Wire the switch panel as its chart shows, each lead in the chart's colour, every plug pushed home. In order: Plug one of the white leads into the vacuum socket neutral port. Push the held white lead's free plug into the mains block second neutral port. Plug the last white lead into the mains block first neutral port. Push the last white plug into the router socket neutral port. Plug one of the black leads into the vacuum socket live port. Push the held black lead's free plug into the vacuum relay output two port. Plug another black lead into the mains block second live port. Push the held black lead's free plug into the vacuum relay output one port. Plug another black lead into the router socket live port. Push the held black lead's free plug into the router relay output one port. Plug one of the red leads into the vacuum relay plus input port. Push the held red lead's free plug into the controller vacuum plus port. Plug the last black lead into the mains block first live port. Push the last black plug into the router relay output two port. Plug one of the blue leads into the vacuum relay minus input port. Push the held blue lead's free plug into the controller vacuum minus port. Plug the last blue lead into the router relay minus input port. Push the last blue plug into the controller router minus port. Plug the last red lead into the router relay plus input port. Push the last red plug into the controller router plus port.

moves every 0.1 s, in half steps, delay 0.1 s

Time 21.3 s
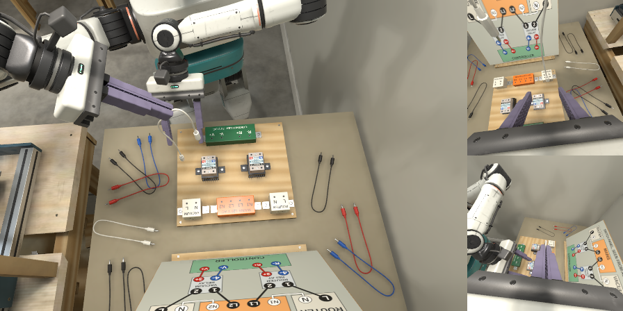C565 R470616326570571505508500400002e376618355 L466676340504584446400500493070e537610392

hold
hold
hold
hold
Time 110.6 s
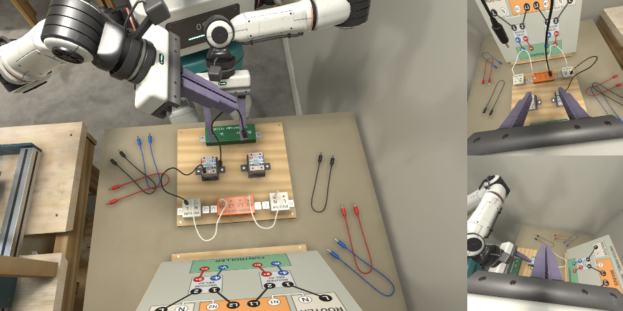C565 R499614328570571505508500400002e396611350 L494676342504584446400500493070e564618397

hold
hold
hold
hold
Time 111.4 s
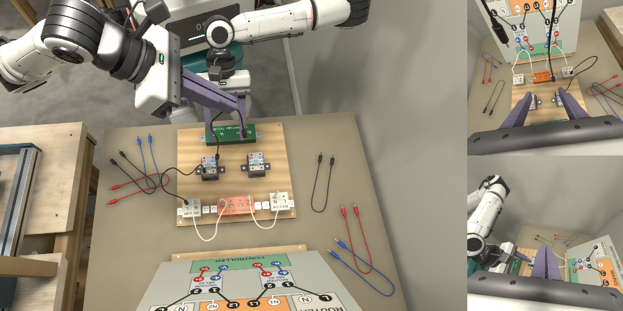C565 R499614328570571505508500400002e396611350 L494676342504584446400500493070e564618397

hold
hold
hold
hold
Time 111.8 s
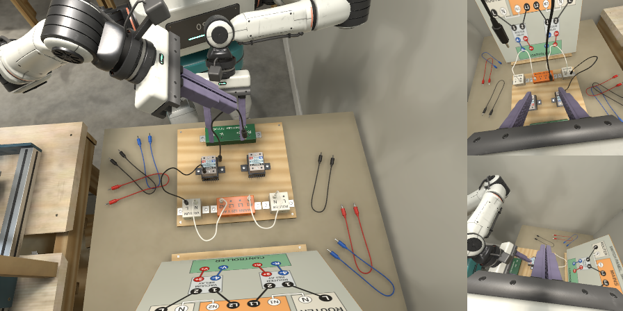C565 R499614328570571505508500400002e396611350 L494676342504584446400500493070e564618397

hold
hold
hold
hold
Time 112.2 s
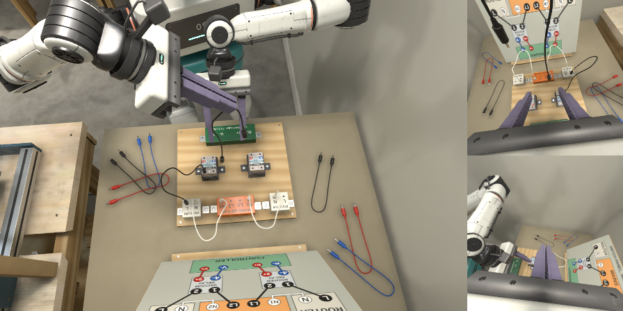C565 R499614328570571505508500400002e396611350 L494676342504584446400500493070e564618397

hold
hold
hold
hold
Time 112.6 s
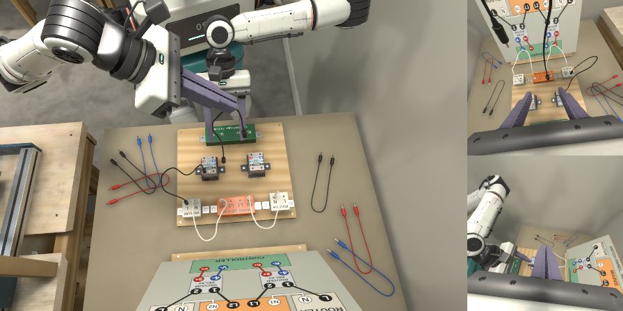C565 R499614328570571505508500400002e396611350 L494676342504584446400500493070e564618397

hold
hold
hold
hold
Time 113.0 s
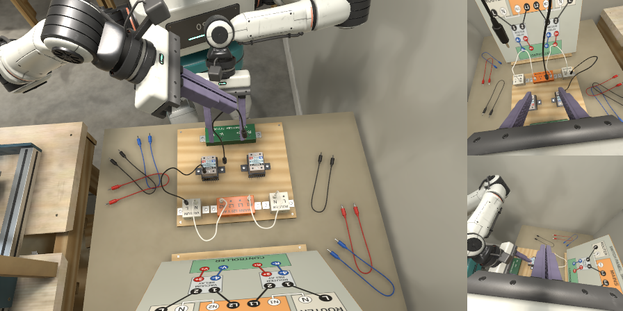C565 R499614328570571505508500400002e396611350 L494676342504584446400500493070e564618397

hold
hold
hold
L496508480498500501470
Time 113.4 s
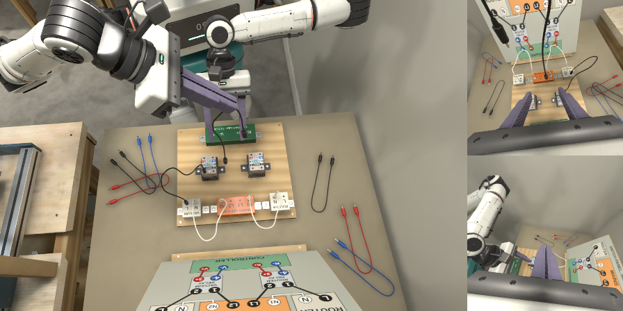C565 R499614328570571505508500400002e396611350 L494676342504584446400500493070e564618397

L492518460497500500464
L492520451
L493514453498500501500
L497508457
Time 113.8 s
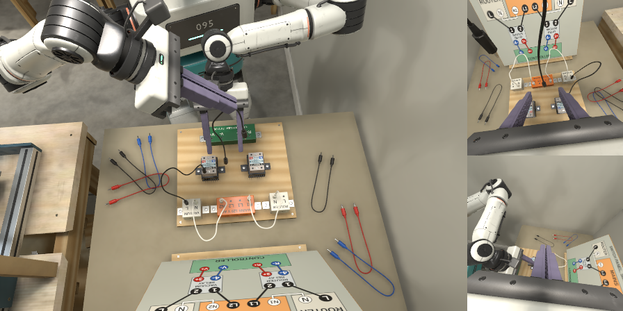C565 R499615328570571505508500400002e396611350 L492679333504584445400500493070e561622394

L501506462
L502502477
hold
hold
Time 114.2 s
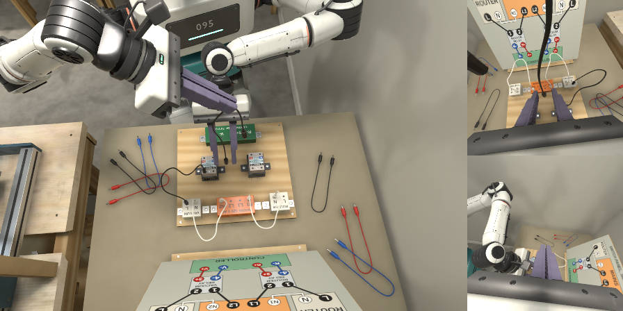C565 R499615328570571505508500400002e396611350 L492680328504583445400500493034e560623393

L500500500500500500466
hold
hold
hold
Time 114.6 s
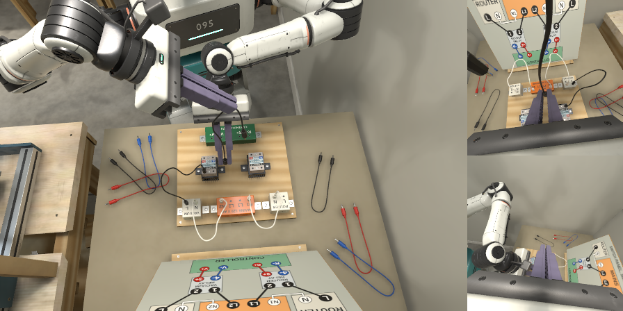C565 R499614328570571505508500400002e396611350 L492680328504583445400500493011e560623393

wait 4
R502524487 L503510485
R505552472 L505520464
R506574455e490534485 L508536445
R508584448e490536485 L510548438499500498500
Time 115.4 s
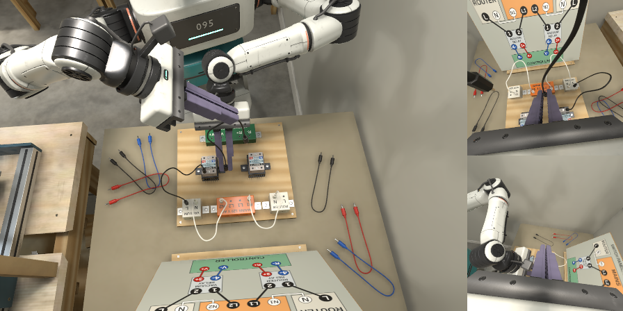C565 R500624323570571505508500400002e395616347 L494685321504584445400500493011e558626391

R507588459 L508562448499500498500
R505586472 L505574464
R503584485500502497500 L504580480
R500580494 L502578493
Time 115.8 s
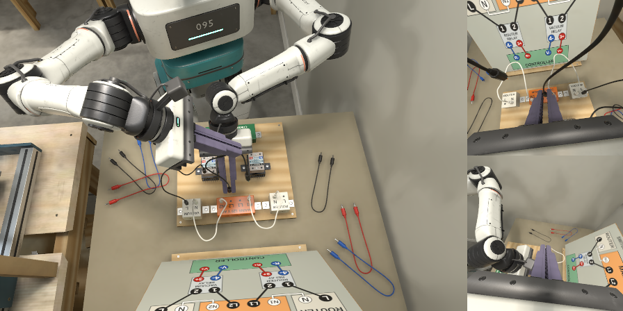C565 R501641316570571505508500400002e393622345 L495698312505584445400501493011e556633388

R499566498 L500566500
R500550500 L498552501
R501538502 L500538500
R500528500 L500526500
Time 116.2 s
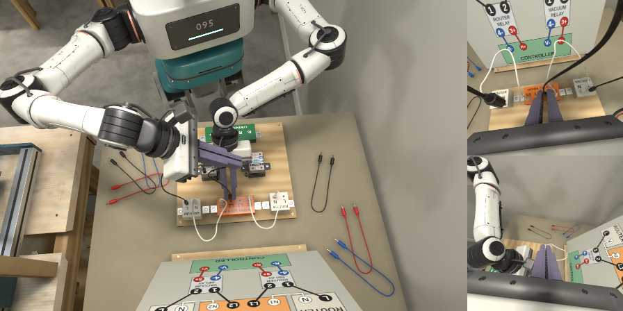C565 R501654316571570505507500400002e389630344 L495711312504583445400501493011e556640386

L500514500
R498504501
hold
R500500500
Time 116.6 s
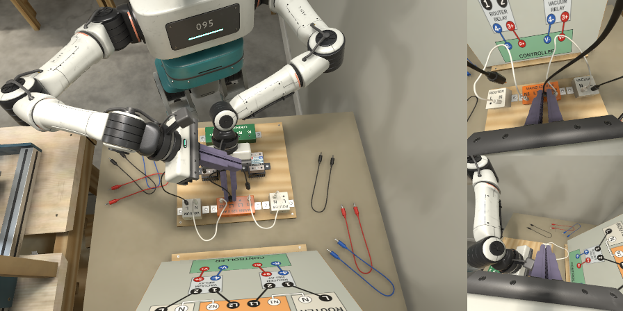C565 R501657316571570505507500400002e388631344 L495714312504583445400500493011e556642386

hold
hold
hold
hold
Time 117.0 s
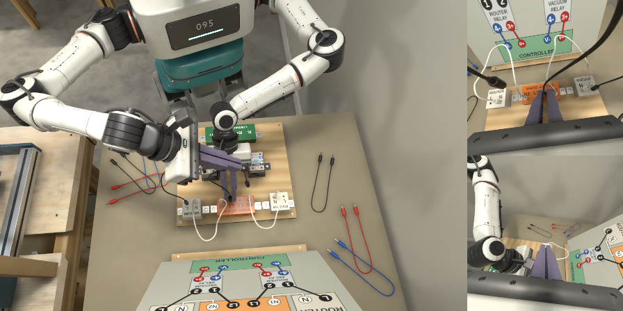C565 R501657316571570505507500400002e388631344 L495714312504583445400500493011e556642386

hold
hold
hold
hold
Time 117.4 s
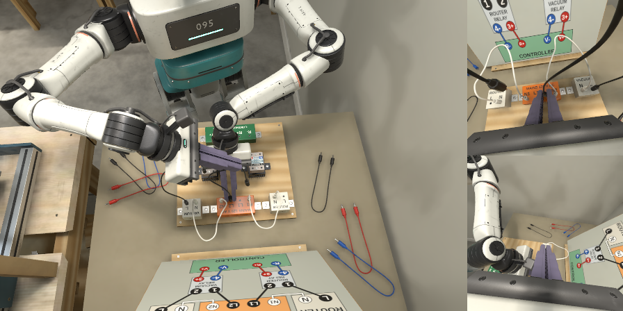C565 R501657316571570505507500400002e388631344 L495714312504583445400500493011e556642386

hold
L500502500
L500506500503500500500
L502510499506500500500
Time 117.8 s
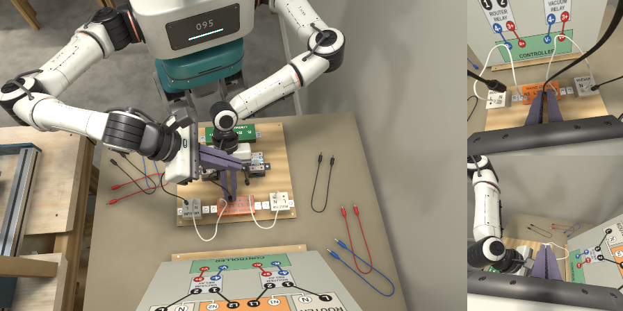C565 R501657316571570505507500400002e388631344 L495714312504584445400500493011e556642386

L500512500
L500512500
L500512500
L500512500
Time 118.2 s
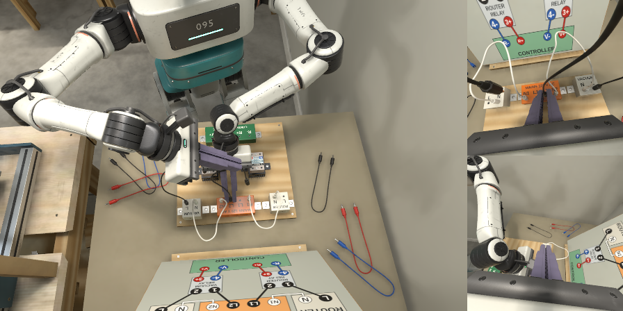C565 R501657316571570505507500400002e388631344 L495716312504585447400500493011e555643386

L500516500
L500518500
L501518502
L501522502
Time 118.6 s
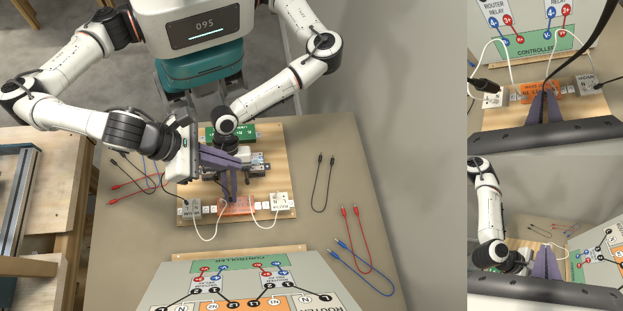C565 R501657316571570505507500400002e388631344 L495718312504584446400500493011e555644386

L500524500
L500528500
hold
L500502500
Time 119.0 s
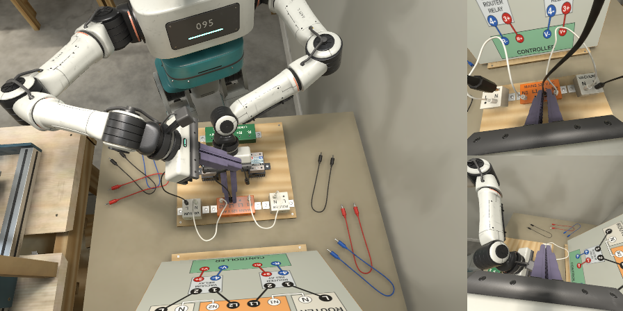C565 R501657316571570505507500400002e388631344 L495719312504584446400500493011e555645386

hold
L500502500500500500500
hold
hold
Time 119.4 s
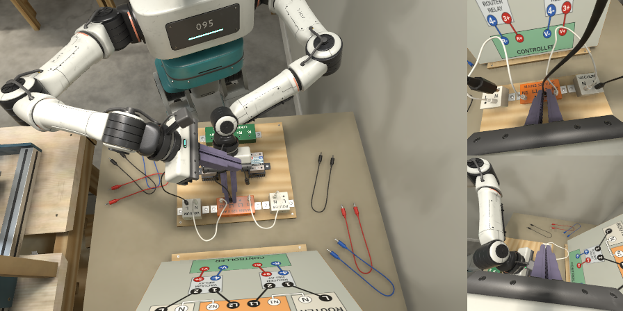C565 R501657316571570505507500400002e388631344 L495719312504584446400500493011e555645386

hold
L501500502500500500510
L501498502500500500508
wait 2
L500496500
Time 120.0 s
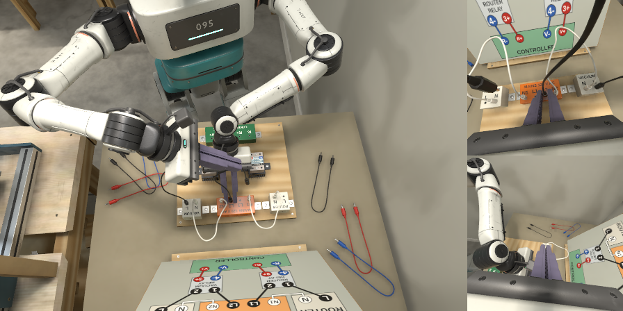C565 R501657316571570505507500400002e388631344 L495719312504584446400500493020e555645386

L500494500
L499484508
R498500501 L500470521
R490502506 L496458530
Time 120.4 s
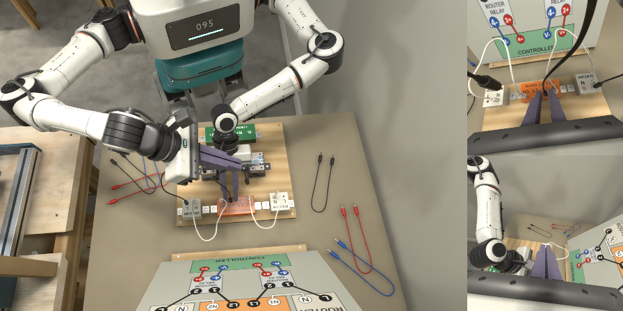C565 R501657316571570505507500400002e388631344 L495715314504584446400500493019e556642386

R481504514 L497454537
R470506518 L495444546
R464506523 L494432558500500500500
R461506526 L492426568
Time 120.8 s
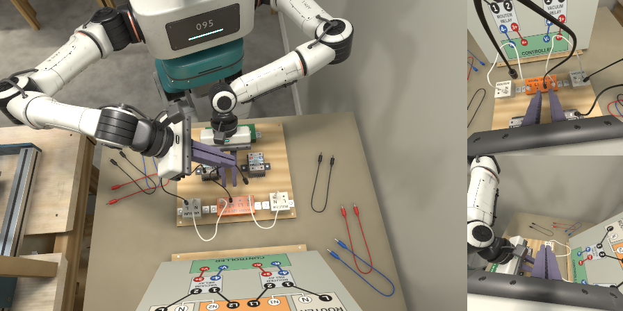C565 R495658320571570505507500400002e381633346 L494703324504584446400500493019e560634389

R461508526 L494424569500500500540
R463508524 L493428565500500500540
R464508523 L493436556503500500540
R472506519501498502500 L493450543503500500529
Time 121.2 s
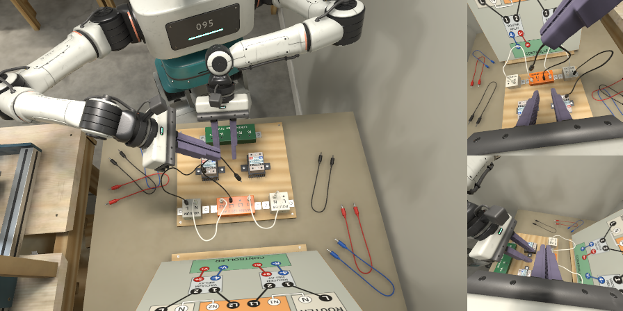C565 R488660324571570504507500400002e375634349 L492689337504584445400500493042e562627393

R481504514 L494466529
R490502506 L496484514
L500496503
L500500500
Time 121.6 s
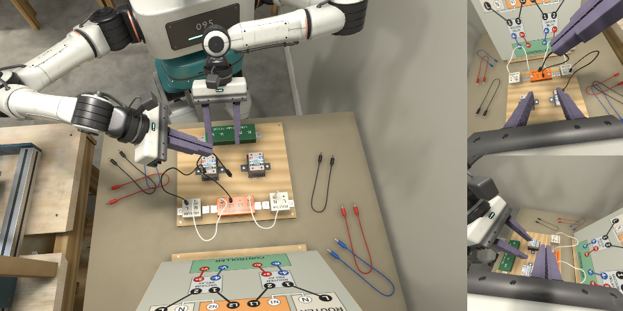C565 R484660327571570505507500400002e371636352 L491682342504584446400500493060e562622395

hold
hold
hold
hold
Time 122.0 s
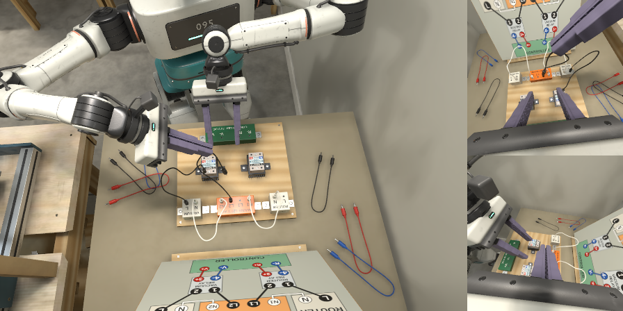C565 R484660327571570506508500400002e371636352 L491682342504584446400500493060e562622395

hold
hold
hold
hold
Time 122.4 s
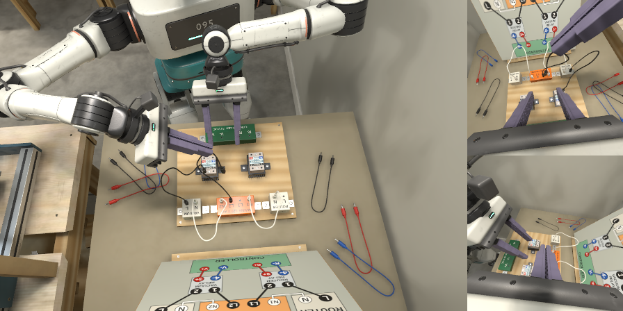C565 R484660327571571506508500400002e371636352 L491682342504584446400500493060e562622395

hold
hold
hold
hold
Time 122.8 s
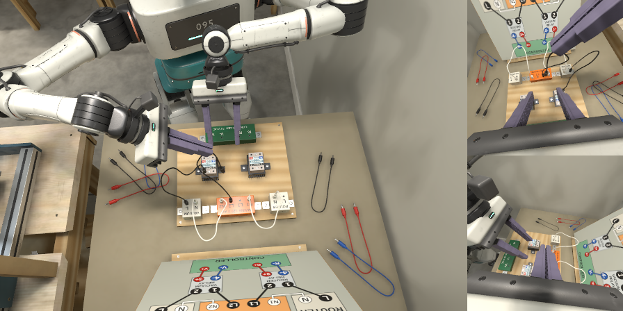C565 R484660327571571506508500400002e371636352 L491682342504584446400500493060e562622395

L498508483496500493474
L495516464492498488500
L492520451491498484500
L491522447491500484500
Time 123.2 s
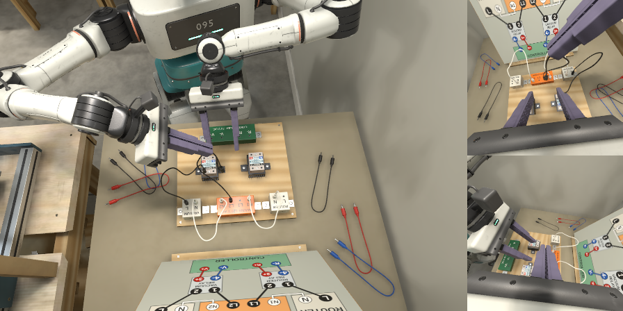C565 R484660327571571505508500400002e371636352 L491685336511581443401508492052e556622391

L495516451492500488476
L499510456493500492500
L501506462
L501502467
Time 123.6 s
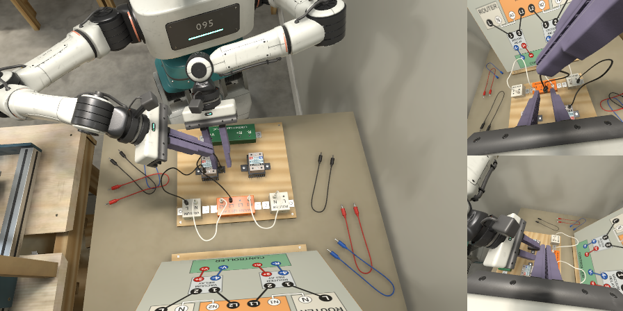C565 R484660327571571505508500400002e371636352 L490688326516578440401514492028e550624388

L501500480
hold
hold
L501500502500500500472
L500500500
